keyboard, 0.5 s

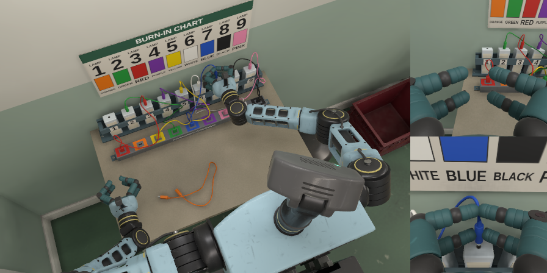R 20 1149 793, -36 16 92, 93 -2 37, 0, tips 19 -6 108, 19 6 107, -19 11 108, -19 -11 108. L -302 1149 371, -37 9 92, 93 0 37, 22, tips 19 19 109, 19 -19 109, -19 -19 109, -19 19 109. Base. Camera 2125, -1 91 41, 100 1 0

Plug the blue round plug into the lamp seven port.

R> f6 w1
